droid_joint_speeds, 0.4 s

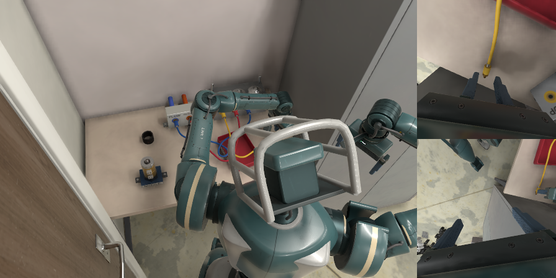R joints 146 53 -106 125 -52 98 -76, 301 -203 317, 9 -5 -99, 57 82 1, 110. L joints 95 13 -108 76 96 -65 19, 544 9 58, 14 -12 -98, 68 73 1, 34. Torso joints 387. Base. Camera -319 84 1107, 57 16 -81, 27 -96 1

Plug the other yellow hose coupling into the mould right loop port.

[0.00, 0.00, 0.00, 0.00, 0.00, 0.00, 0.00, 0.00, -0.17, -0.05, -0.05, -0.08, -0.11, 0.10, 0.00, 0.69, 0.000, 0.000, 0.000, 0.000]
